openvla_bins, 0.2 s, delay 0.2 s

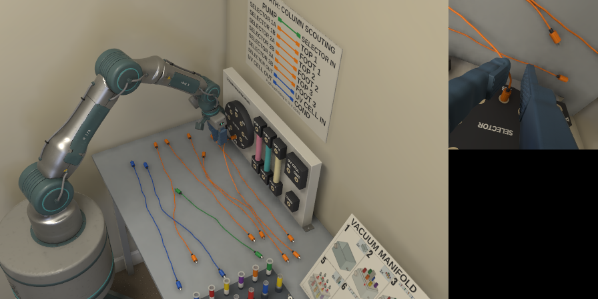R -24 -44 1998, 16 64 75, -57 -56 60, 19. Base. Camera 1451, 0 -73 -69

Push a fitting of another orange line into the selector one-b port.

118 128 135 123 103 114 76 128 128 128
